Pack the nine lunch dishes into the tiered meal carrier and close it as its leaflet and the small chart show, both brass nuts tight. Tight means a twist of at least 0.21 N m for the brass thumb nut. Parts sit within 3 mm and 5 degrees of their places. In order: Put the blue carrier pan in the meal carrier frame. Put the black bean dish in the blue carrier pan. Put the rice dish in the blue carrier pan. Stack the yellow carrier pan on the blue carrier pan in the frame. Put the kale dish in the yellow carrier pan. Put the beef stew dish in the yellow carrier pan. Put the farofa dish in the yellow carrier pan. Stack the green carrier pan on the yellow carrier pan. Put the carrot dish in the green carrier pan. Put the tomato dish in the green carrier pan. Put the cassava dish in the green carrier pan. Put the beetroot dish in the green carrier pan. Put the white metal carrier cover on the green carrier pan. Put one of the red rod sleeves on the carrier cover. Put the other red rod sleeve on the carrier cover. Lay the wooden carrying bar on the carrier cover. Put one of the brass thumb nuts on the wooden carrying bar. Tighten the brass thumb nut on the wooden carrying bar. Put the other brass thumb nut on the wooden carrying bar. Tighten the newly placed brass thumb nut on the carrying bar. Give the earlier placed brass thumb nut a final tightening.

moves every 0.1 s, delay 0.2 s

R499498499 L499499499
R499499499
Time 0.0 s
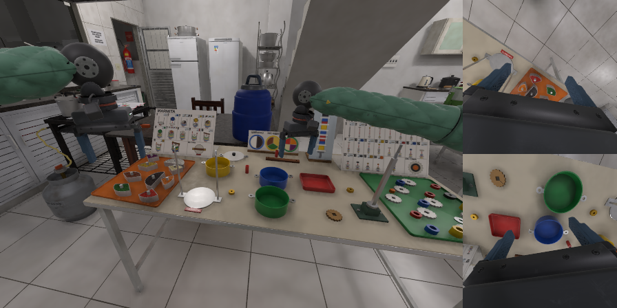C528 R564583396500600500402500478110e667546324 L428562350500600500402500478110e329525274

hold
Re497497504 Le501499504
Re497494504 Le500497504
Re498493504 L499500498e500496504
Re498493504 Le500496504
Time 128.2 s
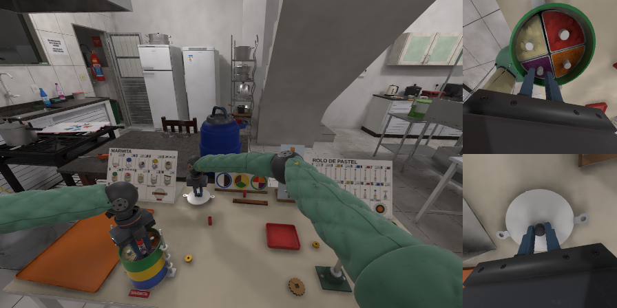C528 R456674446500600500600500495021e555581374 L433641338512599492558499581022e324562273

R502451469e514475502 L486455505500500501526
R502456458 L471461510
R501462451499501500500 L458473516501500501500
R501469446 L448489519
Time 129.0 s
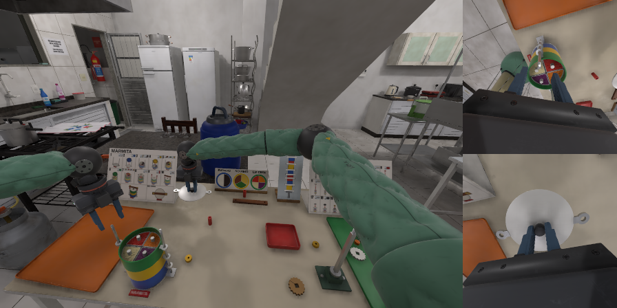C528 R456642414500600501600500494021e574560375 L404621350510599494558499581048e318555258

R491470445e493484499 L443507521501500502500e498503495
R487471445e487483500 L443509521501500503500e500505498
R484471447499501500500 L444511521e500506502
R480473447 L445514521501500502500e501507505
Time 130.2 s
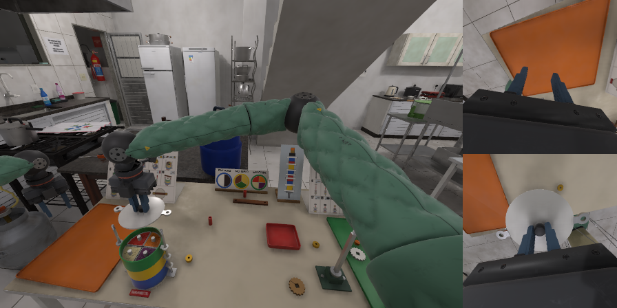C528 R432609348500600500600500491021e557537373 L332638377504600497558500581048e316562252

R497516491 L498503502502500503500
R500514496 L502501500
R501508498
R501502499
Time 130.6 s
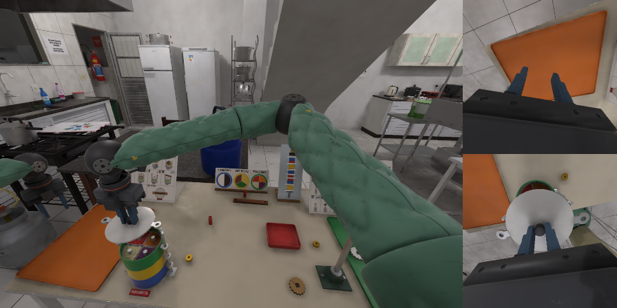C528 R428613342500600500600500491021e550537372 L328641379500600499558500581048e317562254

hold
hold
L501498499
hold
hold
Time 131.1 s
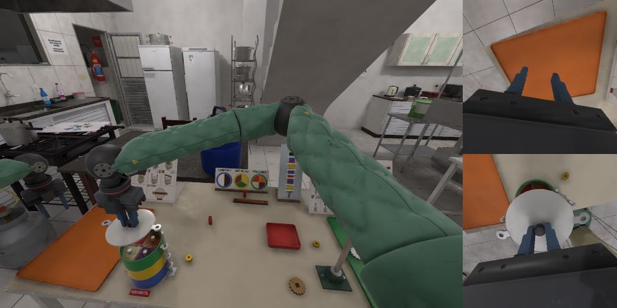C528 R428615342500600500600500491021e549539372 L328641379500600500558500581048e317562254

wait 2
R501501502
R500504506500501500500
R500508510
R500511511
R500510508
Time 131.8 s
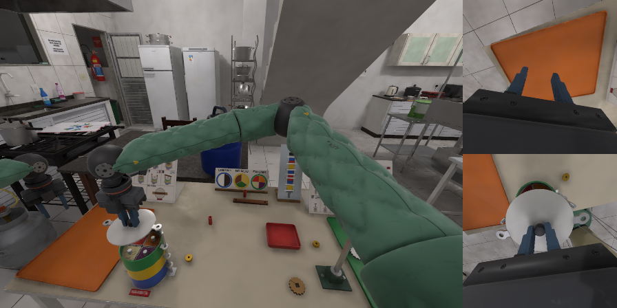C528 R428616343500600500600500490021e549540373 L328641379500600500558500581048e317562254

R501507503
R502504500
R502502499
R501500499
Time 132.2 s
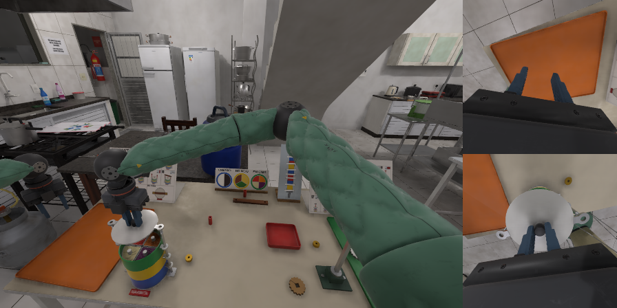C528 R427621347500600500600500490021e549543373 L328641379500600499558500581048e317562254

R500499500
R500499499
R501499498
R502499498
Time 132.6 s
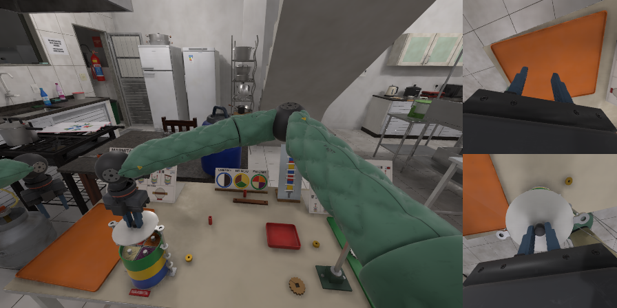C528 R427622347500600500600500490021e549543373 L328641379500600500558500581048e317562254

R503498499
R502500499
R501501499
hold
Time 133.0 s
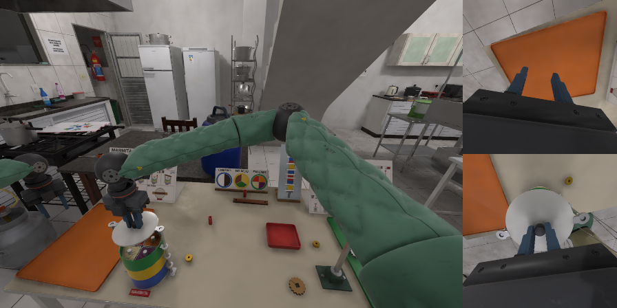C528 R427622347500600500600500490021e549543373 L328641379500600500558500581048e317562254

hold
hold
R501501499
R501504499
R501505499
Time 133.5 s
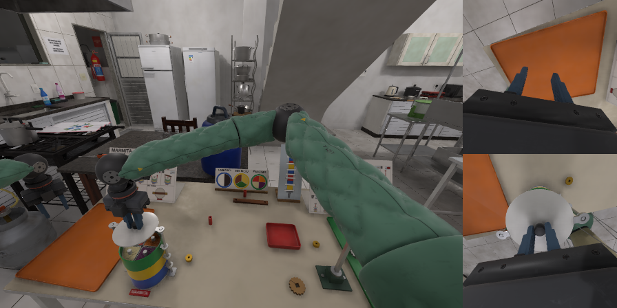C528 R427623347500600500600500490021e549544373 L328641379500600500558500581048e317562254

R502504500
R503503499
R503501499
R501500500
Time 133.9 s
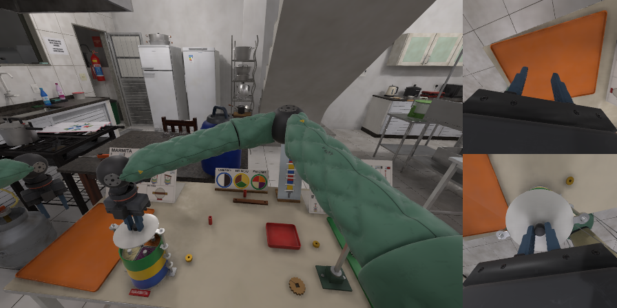C528 R427626347500600500600500490021e549546374 L328641379500600500558500581048e317562254

R499500500
R500499498
R502499497
R503499499
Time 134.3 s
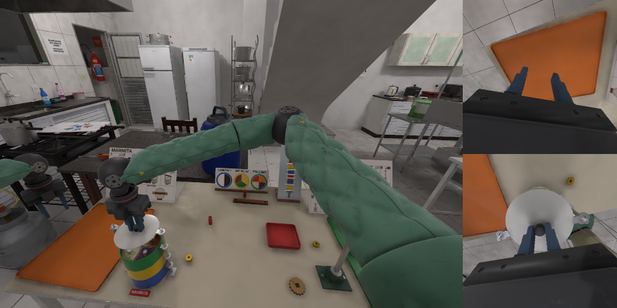C528 R427627347500600500600500490021e548546374 L328641379500600500558500581048e317562254

R502499502
R500499500
R499499498
R500501498
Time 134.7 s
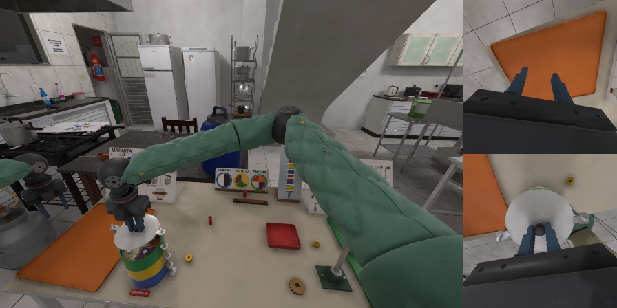C528 R427627347500600500600500490021e548546374 L328641379500600500558500581048e317562254

R502502499
hold
R502499499
hold
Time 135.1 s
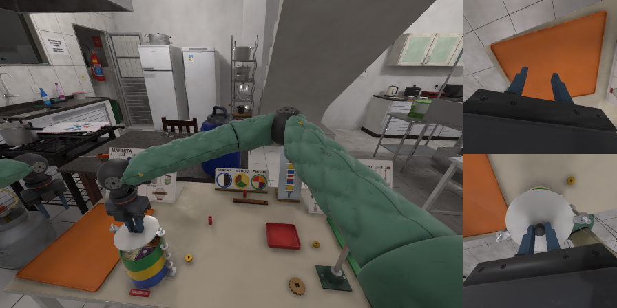C528 R427628347500600500600500490021e548547374 L328641379500600500558500581048e317562254

hold
R501505499
R501514499e494512501
R501522499e493515501
R501524500e493516501
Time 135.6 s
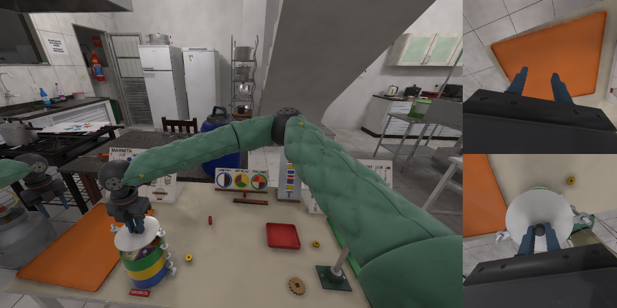C528 R427629347500600500600500490021e548547374 L328641379500600500558500581048e317562254

R502519499
R501509499
hold
hold
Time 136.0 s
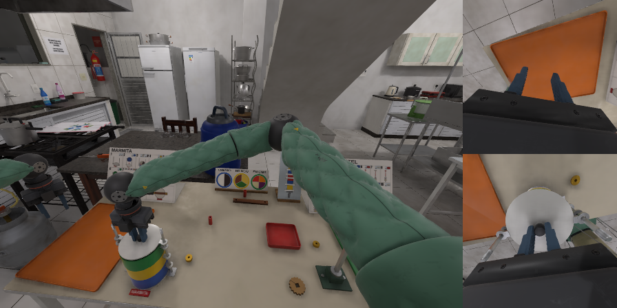C528 R427640347500600500600500490021e547552374 L328641379500600499558500581048e317562254

hold
R501499499
hold
R501499499500500500517
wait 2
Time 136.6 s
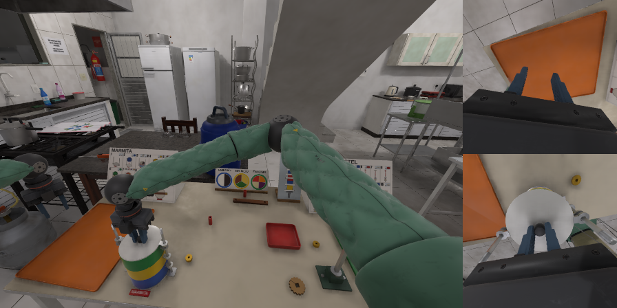C528 R427640347500600500600500490021e546553374 L328641379500600500558500581048e317562254

hold
R502495499
R502488499
R503482501
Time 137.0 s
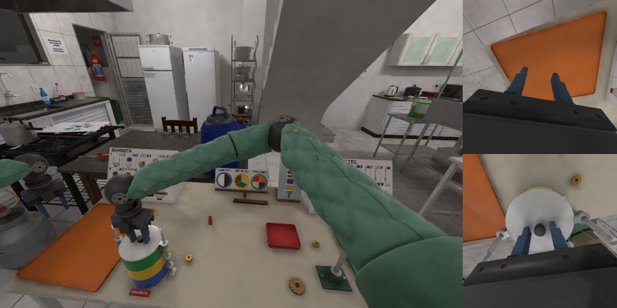C528 R427640347500600500600500490038e546553374 L328641379500600500558500581048e317562254

R505478504500501500500
R512484511500503500500
R522497521500506500500
R531508531500509500500
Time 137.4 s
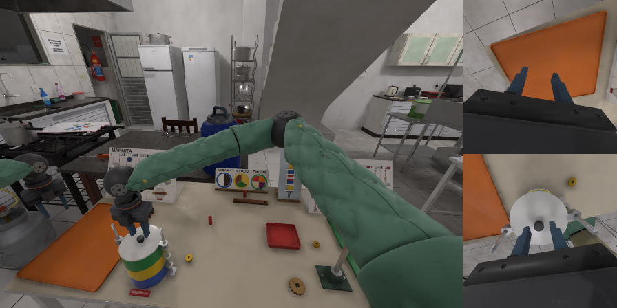C528 R430633350500600500599500488038e551549374 L328641379500600500558500581048e317562254

R538513540500511500500
R540515542500511501500
R540517541500511500500
R539520540500510500500e529512499
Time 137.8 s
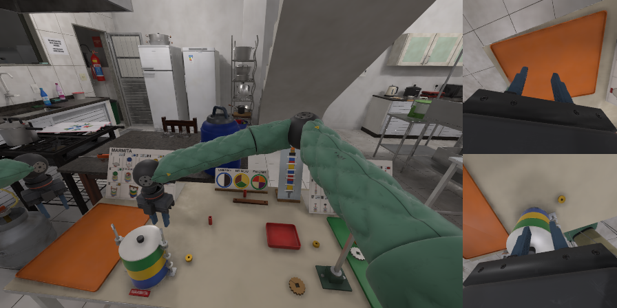C528 R444638366500600499596500473038e568552375 L328641379500600499558500581048e317562254

R538523541501511500500e526515499
R537525539501511500500e523520499
R537528538500510500500e522518498
R537531537500510500500e518520498
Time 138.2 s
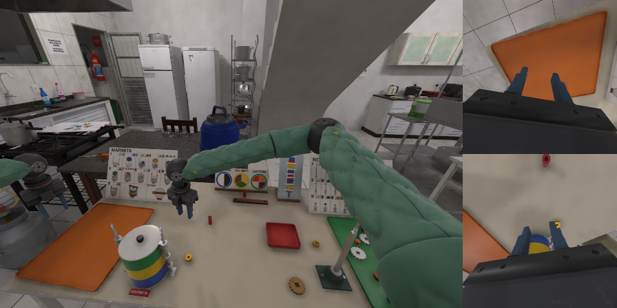C528 R460649384500600500591500458038e582557374 L327641379500600500558500581048e316562254

R533527535501509500500e516521498
R528523529501508500500e511520499
R521521520500506500500e505518499
R512514511500503500500e498511501
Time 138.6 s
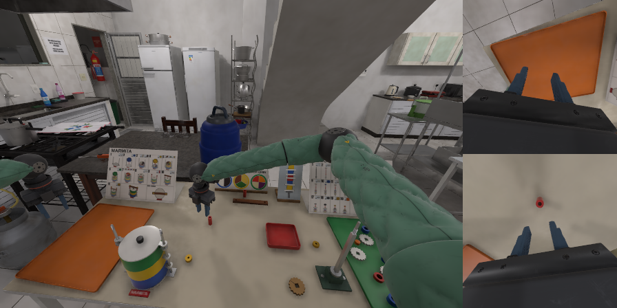C528 R473661398500600500584500446038e590563373 L327642378500600499558500581048e316562253

R505508504501502500500e493509501
R502503500
R501499499
hold
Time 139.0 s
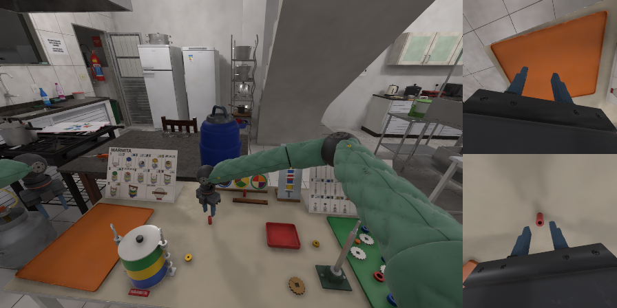C528 R477667402500600500582500442038e593567372 L327641378500600499558500581048e316563253

hold
hold
R501506499
R501515499500499500500
R502523499
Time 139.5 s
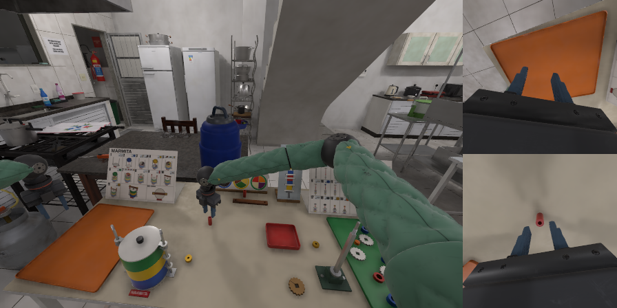C528 R478667403500600500582500442038e593568373 L327642378500600499558500581048e316562253

R501525500
R501519499
R501510498500500500462
hold
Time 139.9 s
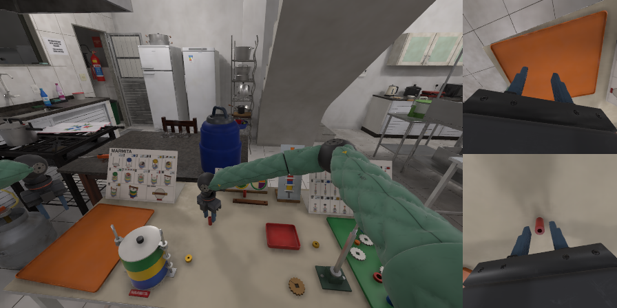C528 R478677403500600500582500443038e592573373 L327642378500600499558500581048e316562253

hold
R501498500
hold
hold
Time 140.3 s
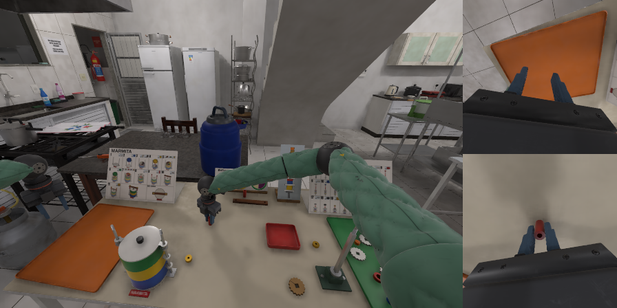C528 R478680402500600500582500443018e591574373 L327642378500600500558500581048e316562253

hold
hold
R501491499
R498483497
R489473490500498500500e488489503
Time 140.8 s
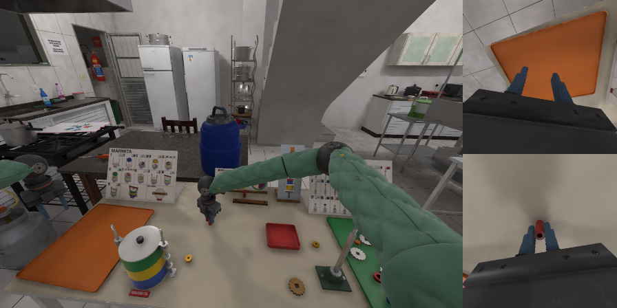C528 R478679402500600500582500443018e591574373 L327642378500600499558500581048e316562253

R478465481500496500500e479485505
R469462475500494500500e474485505 Le503504509
R462460470500493500500
R461460469500493500500
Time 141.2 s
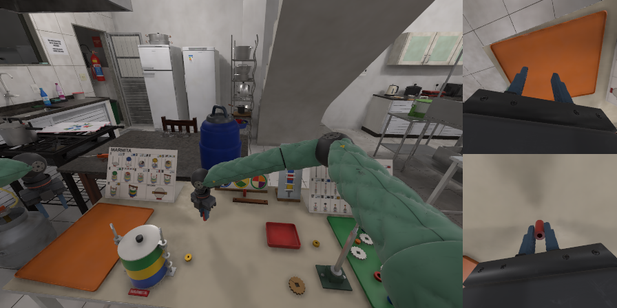C528 R470665397500600500584500446018e588566373 L327640378500600500558500581048e316561253

R461463467499493500500
R461461469500493500500
R460461468500493500500e459485502
R460462468500493500500e457483500
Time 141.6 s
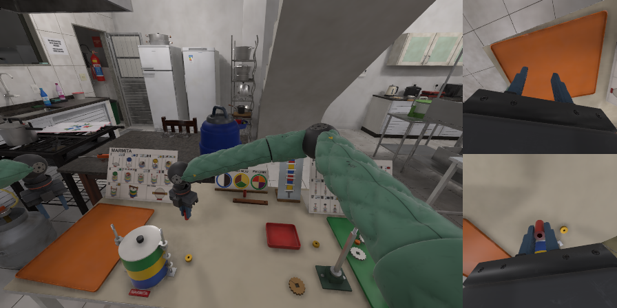C528 R451648382500600500590500457018e573558375 L327641379500600499558500581048e316562253

R460462467500493500500
R460464467499493500500
R459462468499493501500
R460464468500493501500
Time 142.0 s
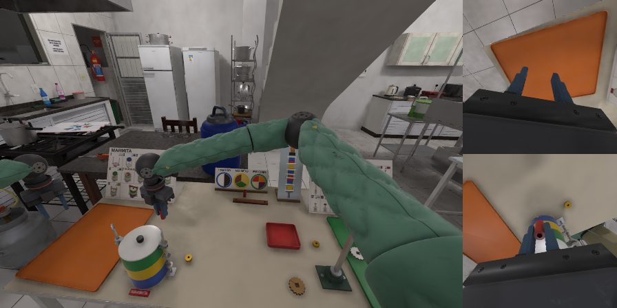C528 R435633370501600500594500466018e561550375 L327641378500600499558500581048e316562253

R459463468500493500500
R462466469500493500500
R465469471500494501500
R474478479500496501500
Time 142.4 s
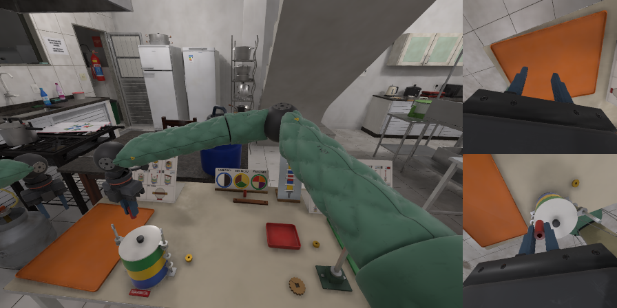C528 R417618356501600500597499476018e543543372 L328641379500600499558500581048e317562254

R484488486500497500500
R493496493500498500500
R499501498
R501502498
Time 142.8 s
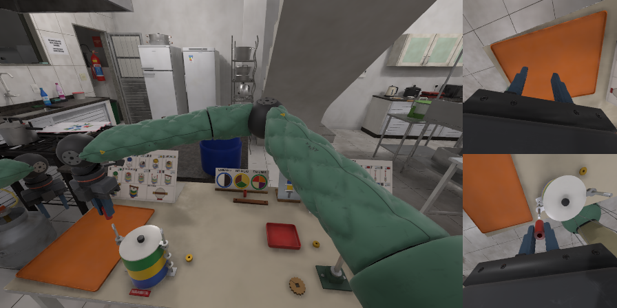C528 R407611348501600500598499482018e531539369 L328641379500600500558500581048e317562254

hold
hold
hold
hold
